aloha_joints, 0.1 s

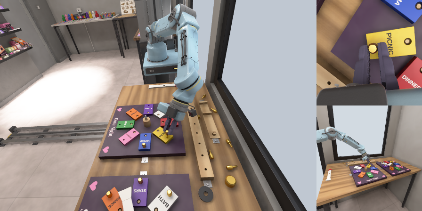R joints -24 67 -30 63 -18 39 56, 796 38 48, 43 -42 -80, -70 -71 0, 12. Torso joints 510. Base. Camera 1169 35 471, -78 -6 -62, 1 99 -10
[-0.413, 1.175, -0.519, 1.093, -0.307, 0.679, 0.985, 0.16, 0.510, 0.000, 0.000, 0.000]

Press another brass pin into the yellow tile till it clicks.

[-0.410, 1.194, -0.520, 1.085, -0.303, 0.670, 0.994, 0.08, 0.510, 0.000, 0.000, 0.000]
